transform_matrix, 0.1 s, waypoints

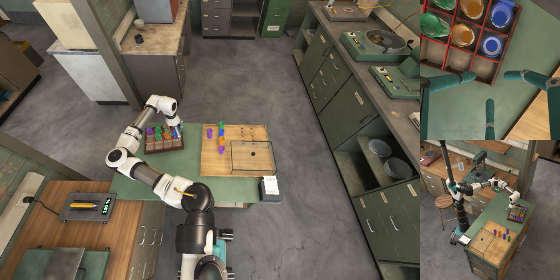R 222 -699 130, 0 -1 -100, -100 0 0, 54, tips 0 -34 199, 29 17 199, -29 17 199. Base. Head -88 58. Camera -20 -80 1080, 2 -52 -85, -100 -3 0
matrix: -0.005 -1.000 0.004 0.222 -1.000 0.005 -0.009 -0.699 0.009 -0.004 -1.000 0.130; gripper: 0.054; thumb: 0.000 -0.034 0.199; index: 0.029 0.017 0.199; middle: -0.029 0.017 0.199
base: 0.000 0.000 0.000
head: -1.537 1.013

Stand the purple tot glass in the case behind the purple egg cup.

matrix: -0.051 -0.999 -0.005 0.086 -0.999 0.051 -0.002 -0.672 0.003 0.005 -1.000 0.130; index: 0.030 0.017 0.199
base: 0.000 0.000 -0.001
head: -1.526 1.013
